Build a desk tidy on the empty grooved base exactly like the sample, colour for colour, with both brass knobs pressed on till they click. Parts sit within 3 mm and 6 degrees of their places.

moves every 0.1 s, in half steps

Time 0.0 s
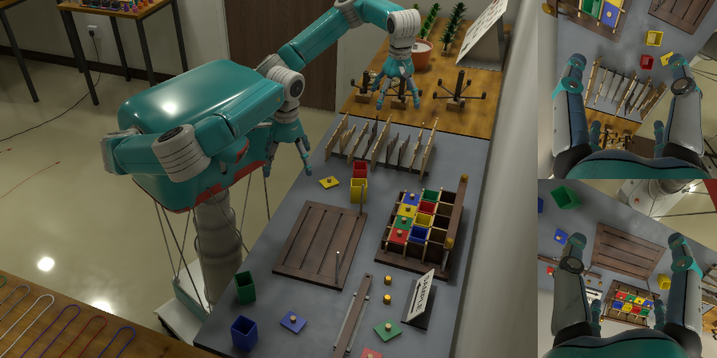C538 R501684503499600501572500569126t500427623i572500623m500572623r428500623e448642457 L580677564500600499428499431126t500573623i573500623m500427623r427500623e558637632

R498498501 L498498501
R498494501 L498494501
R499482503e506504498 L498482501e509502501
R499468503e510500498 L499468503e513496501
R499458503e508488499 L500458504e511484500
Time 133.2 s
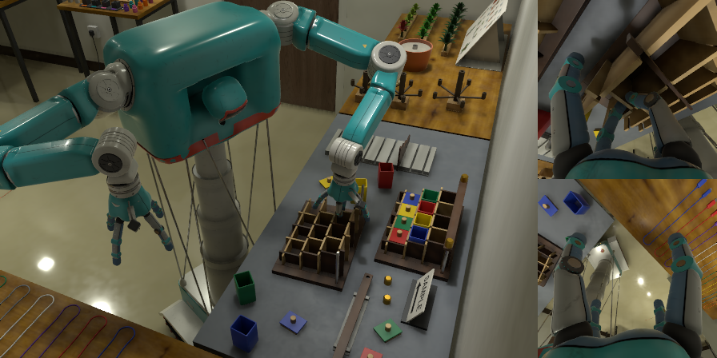C538 R424677434500600500409500543126t500427623i572500623m500572623r428500623e353633440 L539738510498600505464504407002t500506622i575500622m500491623r424500622e572651563

Lt500503499m500497499
Lt500503499i501500499r499500499
L500498500
Lt500503501i509500496r491500495
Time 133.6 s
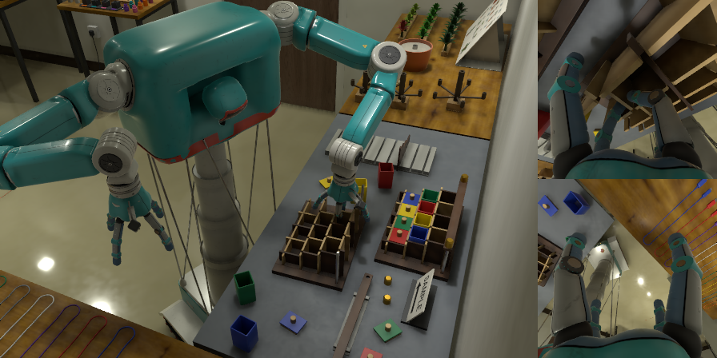C538 R424677434500600500409500543126t500427623i572500623m500572623r428500623e353634440 L539738510498600505464504407007t500509621i575500621m500489622r424500622e572651563

Li511500494m500499501r488500494
Lt500503501i515500491m500499501r488500493
Lt500502501i511500493r489500492
Li508500495r495500496
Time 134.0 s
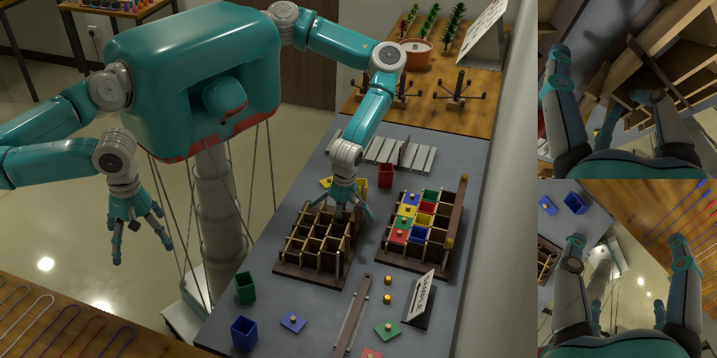C538 R424677434500600500409500543126t500427623i572500623m500572623r428500623e353634440 L539738510498600505464504407012t500512623i589500614m500487623r412500615e572652563

Li506500496r495500496
L499494501t500502500i504500496m500498500
L499488501r495500496
L500480500t500503500m500497500
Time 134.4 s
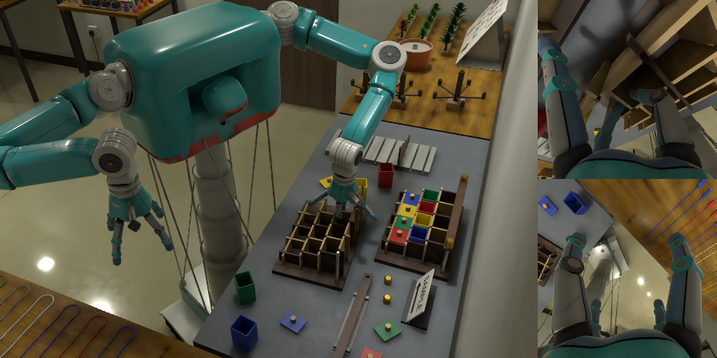C538 R424677434500600500409500543126t500427623i572500623m500572623r428500623e353634440 L539737510498600505464504407014t500514623i594500611m500486623r409500613e572651563

L501468501
L503458506500502500500i502500498r497500497
L509452513500508500500i502500498r497500497
L523450528500518500500i502500498
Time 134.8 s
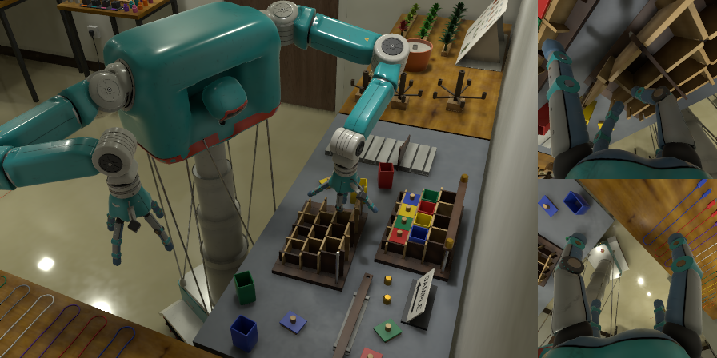C538 R424677434500600500409500543126t500427623i572500623m500572623r428500623e353634440 L540729512498600505461504408018t500516623i592500612m500484623r407500611e574646566

L537452547499528501500i502500498
L549458566499538501500i502500498
L559468581499546501500
L566482589500552500500
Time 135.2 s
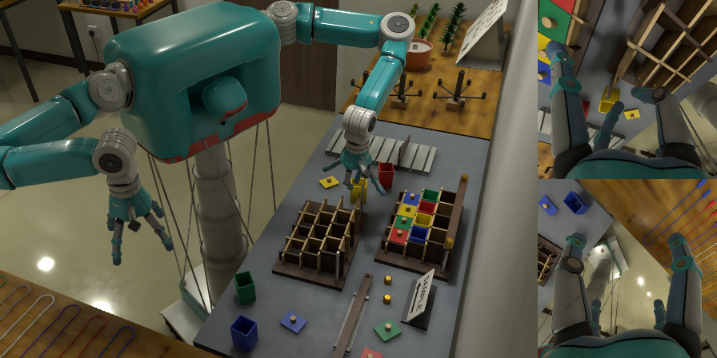C538 R424677434500600500409500542126t500427623i572500623m500572623r428500623e353634440 L550721525499600504438502422019t500516623i590500614m500484623r407500611e580637581

L570496593500554500500i504500497e512464597
L570504593499554501500e505466595
L570506593499554501500
L569510592499554501500i503500497
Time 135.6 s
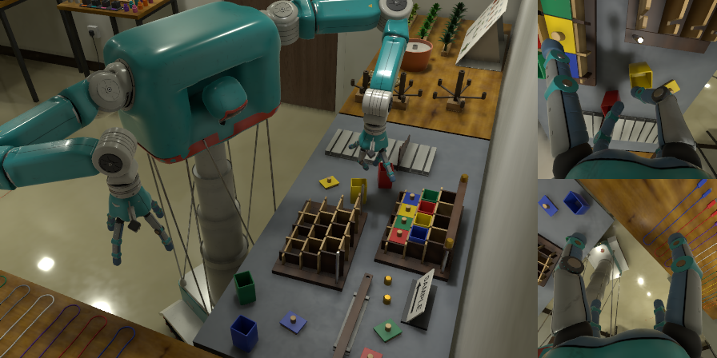C538 R424677434500600500409500543126t500427623i572500623m500572623r428500623e353633440 L566721545500600503412502453019t500516623i593500612m500484623r407500611e581629603

L569512592499554501500i503500497
L570512593499554501500i503500497
L570510593499556501500i502500498
L570510593500556503500
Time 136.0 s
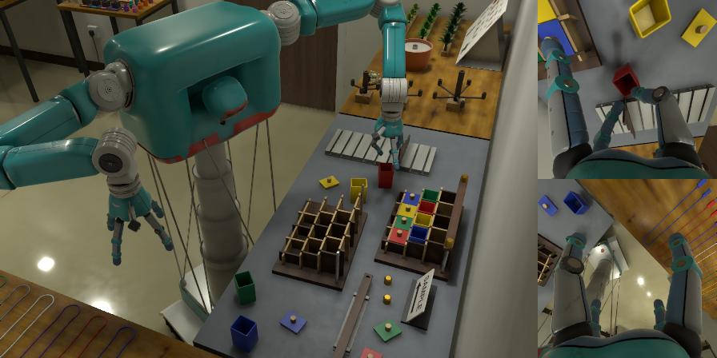C538 R424677434500600500409500543126t500427623i572500623m500572623r428500623e353633440 L579724562500600501401501486019t500516623i593500612m500484623r407500611e577625620

L570512593500556503500
L568510587499552501500i504500496
L561510580500548500500
L546508563500538500500
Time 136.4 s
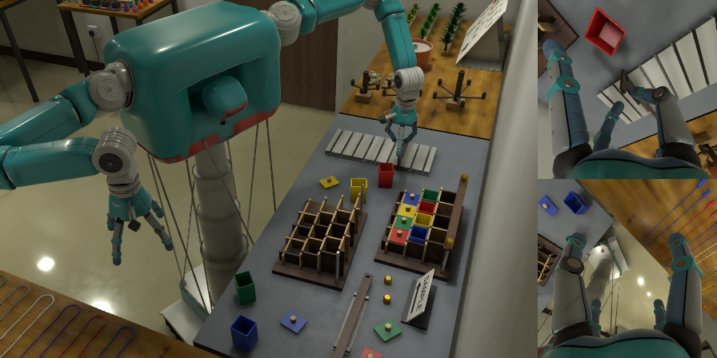C538 R424677434500600500409500542126t500427623i572500623m500572623r428500623e353633440 L595727584500600501404500529019t500516623i592500612m500484623r407500611e573622629

L530504543500526500500
L519502524500516500500
hold
hold
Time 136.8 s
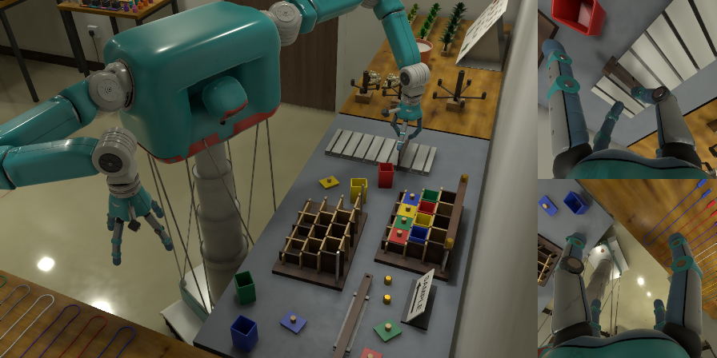C538 R424677434500600500409500543126t500427623i572500623m500572623r428500623e353633440 L600728590500600500409500542019t500516623i592500612m500484623r407500611e572622631

hold
hold
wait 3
L497506503
L496516504499498499500
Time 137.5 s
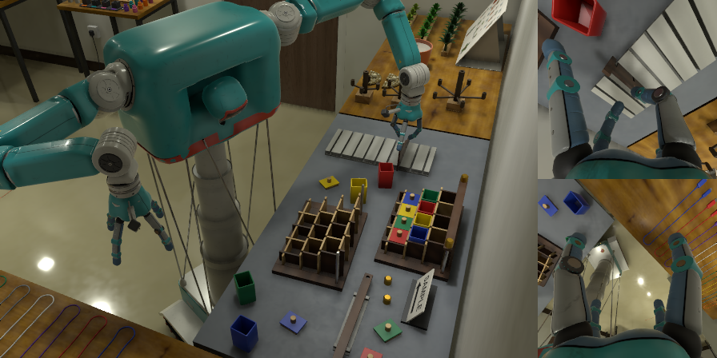C538 R424677434500600500409500543126t500427623i572500623m500572623r428500623e353633440 L600728590500600501409500542019t500516623i592500612m500484623r407500611e572623631

L495528507e506508489
L495536507497498497500
L497534503
L499528501
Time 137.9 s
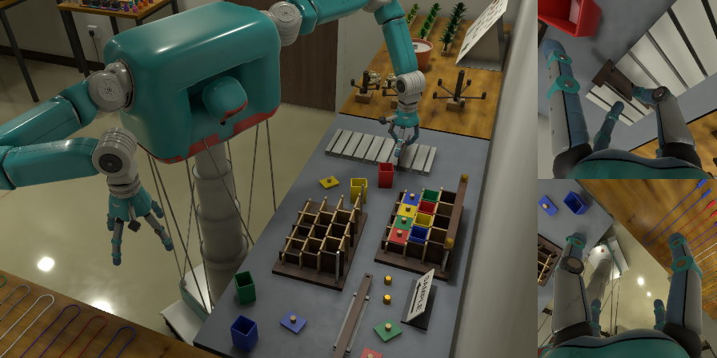C538 R424677434500600500409500542126t500427623i572500623m500572623r428500623e353634440 L599736591501600499408501540019t500516623i592500612m500484623r407500611e574626629

L499518501
L499510501
hold
L500500500
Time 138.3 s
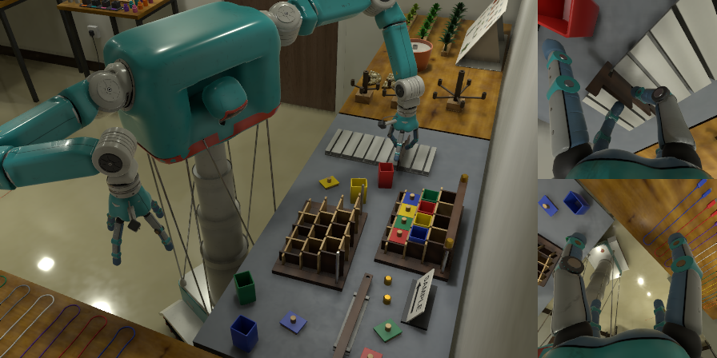C538 R424677434500600500409500543126t500427623i572500623m500572623r428500623e353634440 L599739591501600499408502540019t500516623i592500612m500484623r407500611e575628627

Lt500496500m500504500
Lt500495500m500505500
Lt500495500m500505500
Lt500495500m500505500
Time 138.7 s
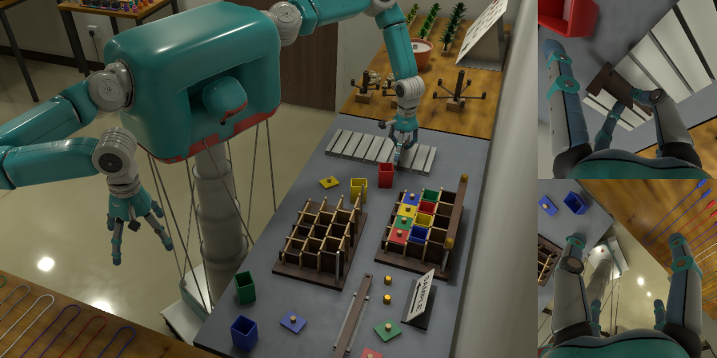C538 R424677434500600500409500543126t500427623i572500623m500572623r428500623e353634440 L599740591501600499408502540011t500512623i592500612m500488623r407500611e575628627

Lt500495500m500505500
Lt500495500m500505500
Lt500495500m500506500
Lt500495497m500509495
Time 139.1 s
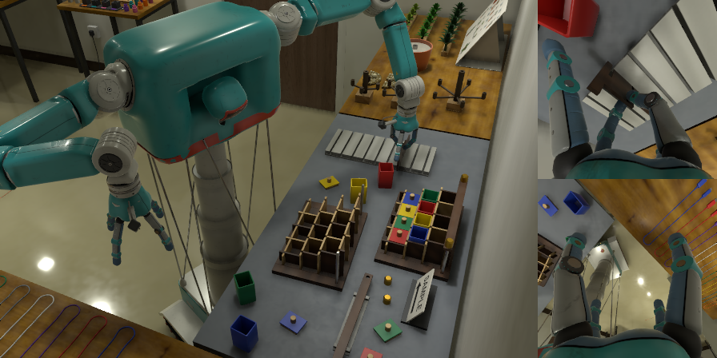C538 R424677434500600500409500543126t500427623i572500623m500572623r428500623e353634440 L599740591501600499408502540003t500507624i592500612m500491624r407500611e575628627

Lt500483488i502500498m500525481r499500500
Lt500474477i499500501m500537463r502500502
Lt500471474i497500503m500538459r505500504
Li496500503r505500504
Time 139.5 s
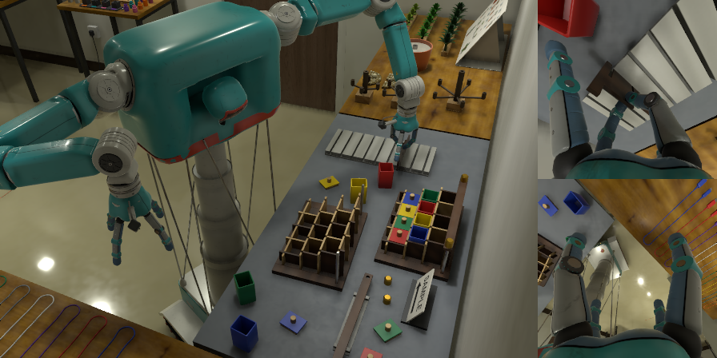C538 R424677434500600500409500543126t500427623i572500623m500572623r428500623e353634440 L599740591501600499408502540000t500505622i591500613m500494623r407500612e575628627

Li496500503r506500504
Lt500473476i496500503r505500503
Lr505500503
L499496501r506500503
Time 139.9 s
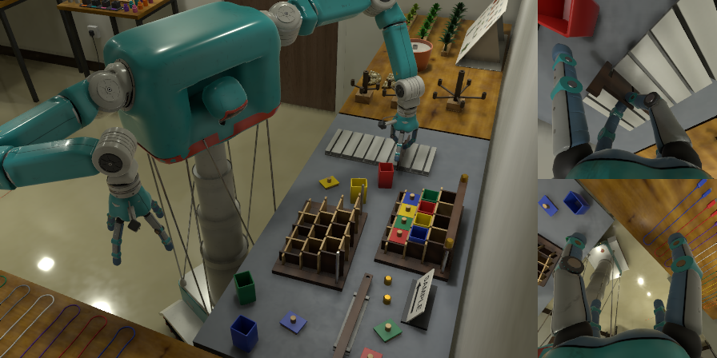C538 R424677434500600500409500543126t500427623i572500623m500572623r428500623e353634440 L599740591501600499408502540000t500505622i587500617m500494623r414500616e575628627

L499492501r506500503
L500484500r506500503
L500474500r506500503
L499462499
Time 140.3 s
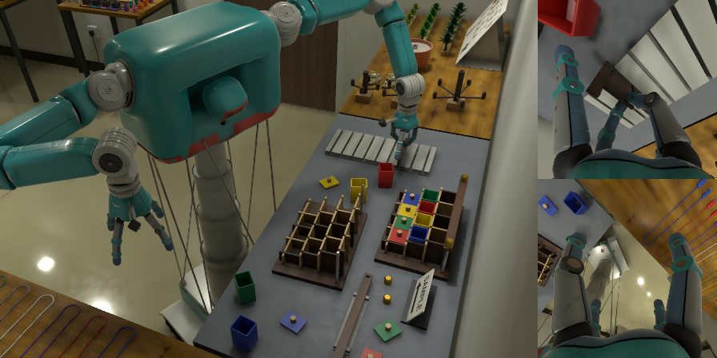C538 R424677434500600500409500543126t500427623i572500623m500572623r428500623e353634440 L599737591502600499408502540000t500505622i585500618m500494623r421500620e574626628

L493448493500494500500
L487438485500488500500
L475436472500478500500
L463438455501468499500
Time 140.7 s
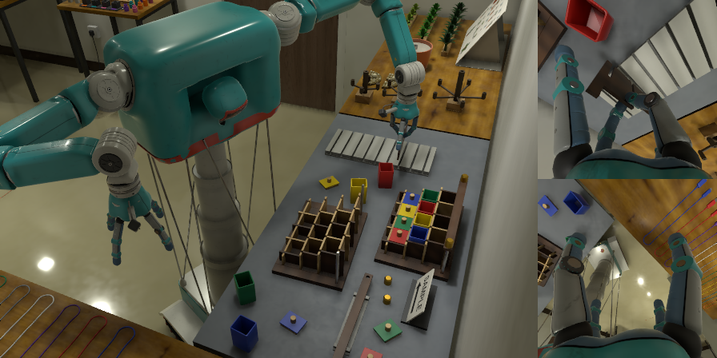C538 R424677434500600500409500543126t500427623i572500623m500572623r428500623e353634440 L596725587502600499405502532000t500505622i585500618m500494623r424500621e571620632

L451448439501458499500
L442458429500452500500
L438468424501448501500
L435472424503446500500e522504453
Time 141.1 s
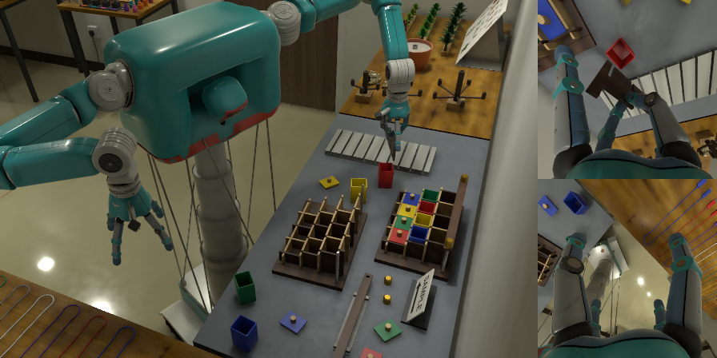C538 R424677434500600500409500543126t500427623i572500623m500572623r428500623e353634440 L586716575502600500400502503000t500505622i585500618m500494623r424500621e573619629

L435474424501444499500
L435474421500444500500
L433474423500444500500
L435474424500444500500
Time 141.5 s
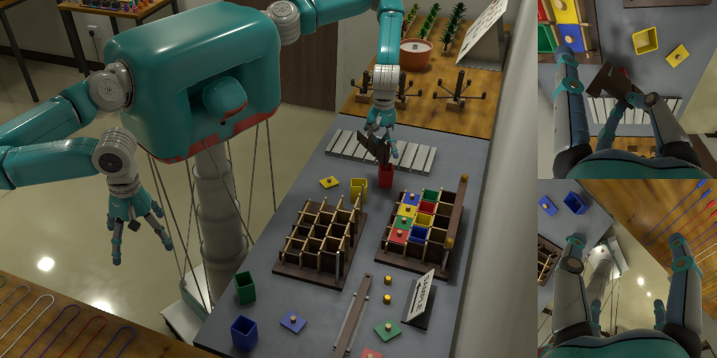C538 R424677434500600500409500543126t500427623i572500623m500572623r428500623e353634440 L570710556501600502409502458000t500505622i585500618m500494623r424500621e578621617

L436474423500444500500
L435476424501446501500e515506414
L435478424501446501500
L435482424500446500500
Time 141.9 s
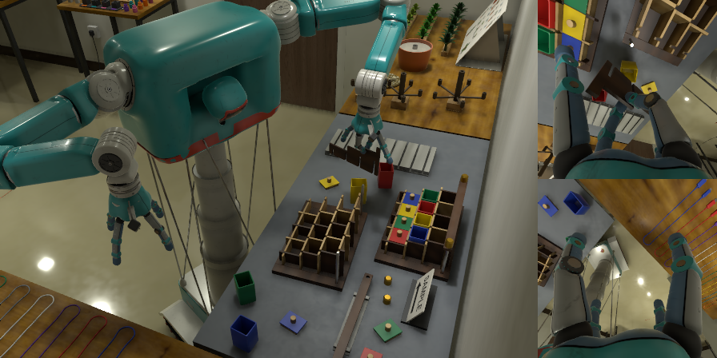C538 R424677434500600500409500543126t500427623i572500623m500572623r428500623e353633440 L556706539499600503433502425000t500505622i585500618m500494623r424500621e581623598

L439492429500448500500
L447502438500454500500
L460514455500466500500
L475522472500478500500
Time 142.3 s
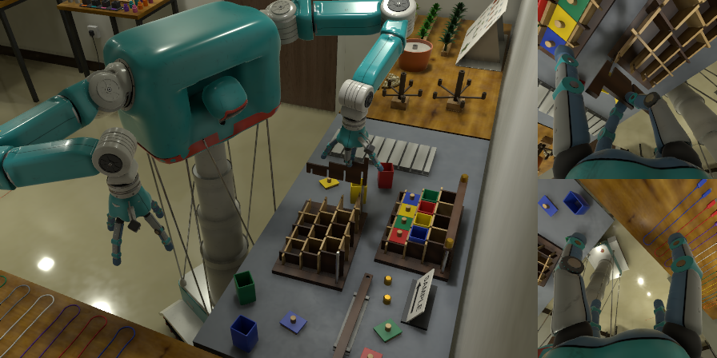C538 R424677434500600500409500543126t500427623i572500623m500572623r428500623e353633440 L545706525498600503461503408000t500505622i585500618m500494623r424500621e580627582

L488520487
L496516498
hold
hold
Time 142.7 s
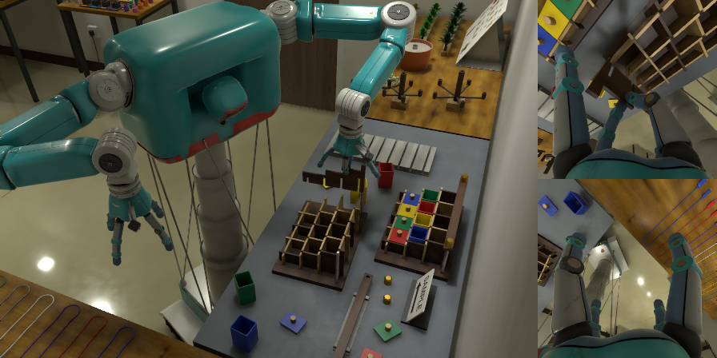C538 R424677434500600500409500543126t500427623i572500623m500572623r428500623e353633440 L543710524498600503465503406000t500505622i585500618m500494623r424500621e580630579

hold
L500498500
hold
L500500500
L501504501
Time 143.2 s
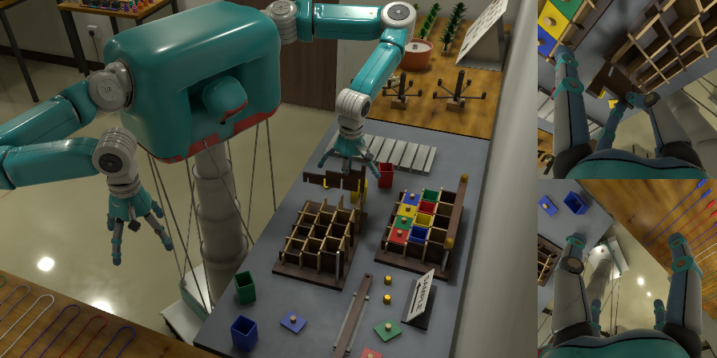C538 R424677434500600500409500543126t500427623i572500623m500572623r428500623e353633440 L543711523498600503465502406000t500505622i585500618m500494623r424500621e580631579

L501514501497500500500
L501522501497502500500
L501528501497502500500e497516494
L500534500e498514491
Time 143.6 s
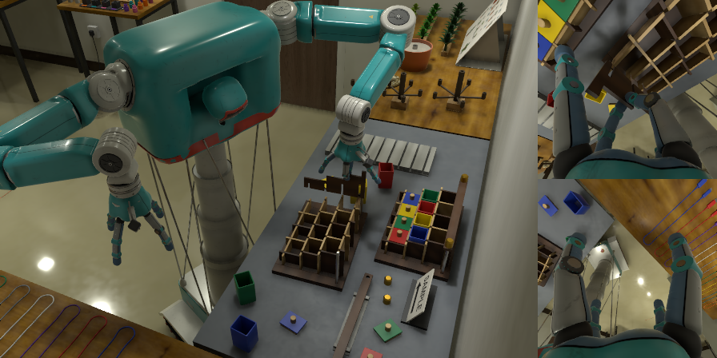C538 R424677434500600500409500542126t500427623i572500623m500572623r428500623e353634440 L544716523498600502464501407000t500505622i585500618m500494623r424500621e580633579

L499538501e496520490
L499536501e497524494
L499528501
L499516501
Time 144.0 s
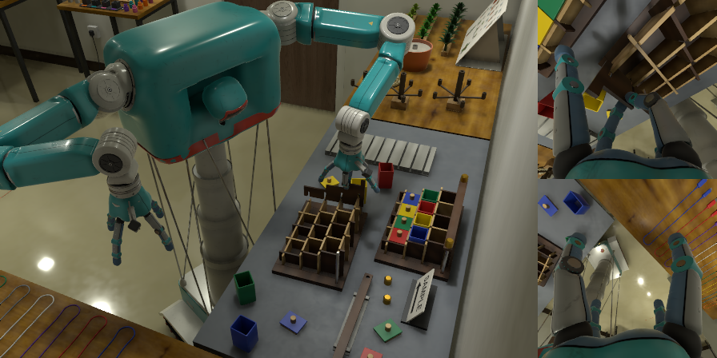C538 R424677434500600500409500542126t500427623i572500623m500572623r428500623e353634440 L544724523498600502464501407000t500505622i585500618m500494623r424500621e579638577

hold
L499500501
L500498500t500473477m500538459
hold
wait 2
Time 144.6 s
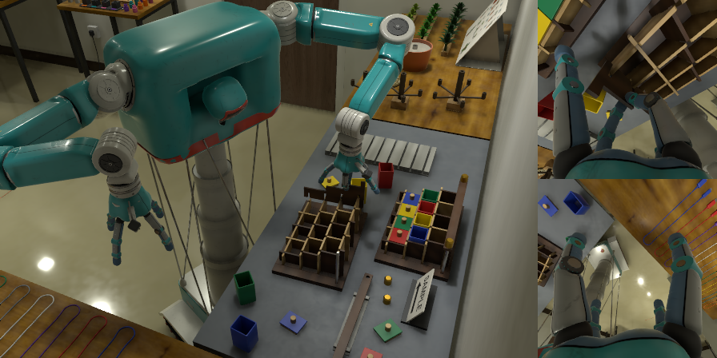C538 R424677434500600500409500543126t500427623i572500623m500572623r428500623e353634440 L544724523498600501464501407000t500505622i585500618m500494623r424500621e579638577

L499498501
L497500503500502500500
L497504503501502499500
L499508501
L499508501
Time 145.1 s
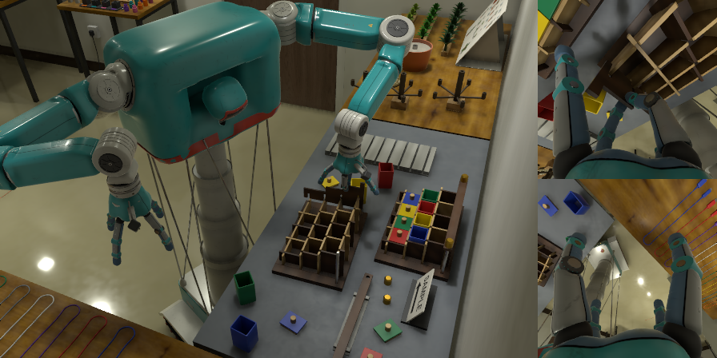C538 R424677434500600500409500543126t500427623i572500623m500572623r428500623e353634440 L544726523499600502464502407000t500505622i585500618m500494623r424500621e579639576

L500508503
L500508503
L499510501
L500510500
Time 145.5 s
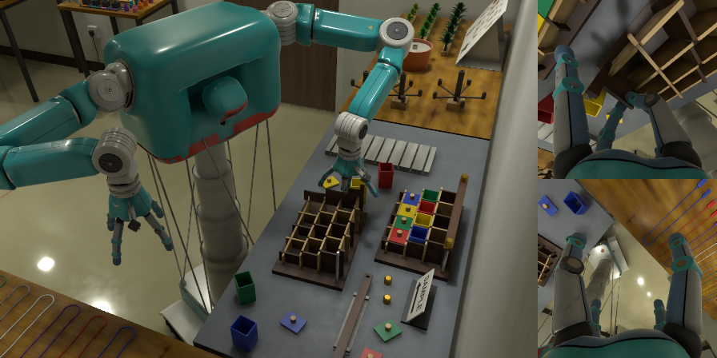C538 R424677434500600500409500543126t500427623i572500623m500572623r428500623e353634440 L544728524499600502464502407000t500505622i585500618m500494623r424500621e579641576

L500508500
L500506500
L499508501
L499508501
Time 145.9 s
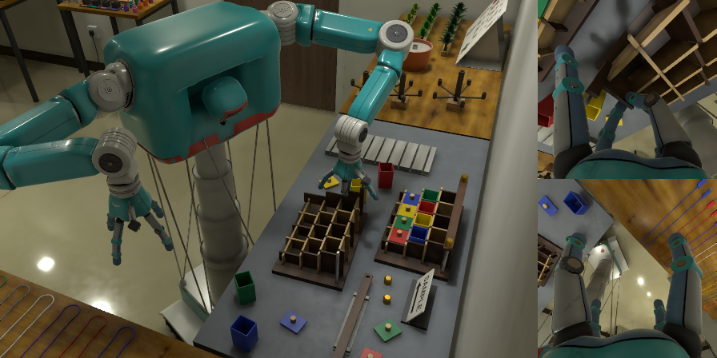C538 R424677434500600500409500543126t500427623i572500623m500572623r428500623e353634440 L544731523499600502464502407000t500505622i585500618m500494623r424500621e578642576

L500508500
L500508500
L499508501
L499508501
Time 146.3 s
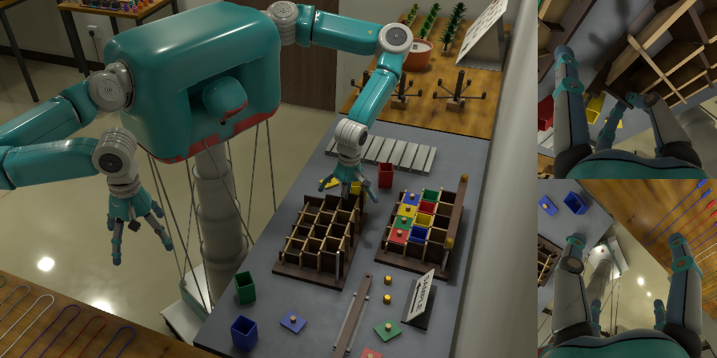C538 R424677434500600500409500543126t500427623i572500623m500572623r428500623e353634440 L544733523499600502464502407000t500505622i585500618m500494623r424500621e578644575

L500508500
L500508500
L500508500
L499508501
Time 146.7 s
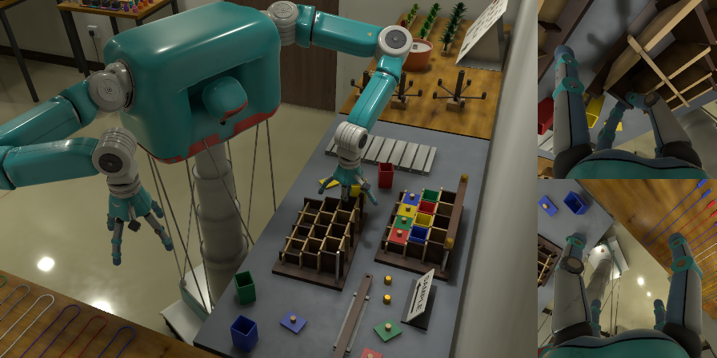C538 R424677434500600500409500543126t500427623i572500623m500572623r428500623e353634440 L544735523499600502464502407000t500505622i585500618m500494623r424500621e578645575

L499508501
L499508501
L499508501
L499506501t500485490m500524482
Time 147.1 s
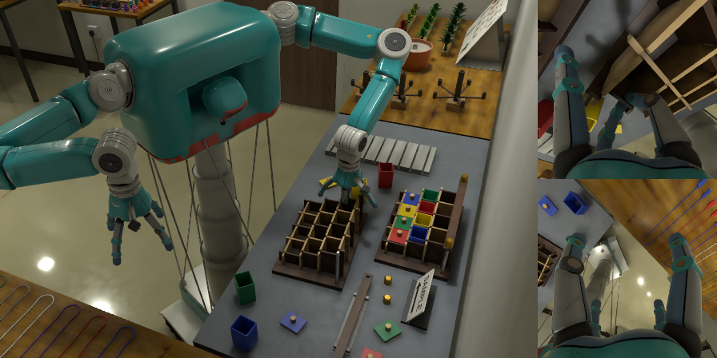C538 R424677434500600500409500543126t500427623i572500623m500572623r428500623e353634440 L544738523499600502464502407000t500505622i585500618m500494623r424500621e577647575

Lt500500501m500501500
Lt500502500m500499500
Lt500503500m500498500
Lt500503499m500497499
